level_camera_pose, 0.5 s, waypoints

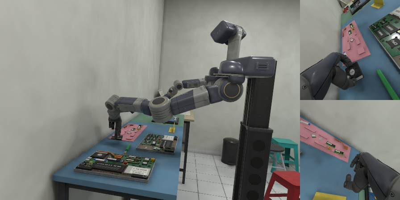R 107 252 1567, 0 100 0, -93 0 37, 14, tips 17 27 106, 18 67 108, 6 44 74, -10 40 66, -22 39 59. L -171 350 1170, -1 100 2, 3 2 -100, 45, tips 14 -18 124, 24 -77 125, 6 -80 125, -10 -42 59, -22 -40 54. Base. Camera 404, 1 11 99, 100 -7 0
R527563642500600500407500537014t500500500i500500500m500500500r500500500l500500500 L457588543499600502503502400045t500500500i500500500m500500500r500500500l500500500 B500500500

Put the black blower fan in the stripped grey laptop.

L463585540500600503480502402031t503474493i499512498m499514496r500500499
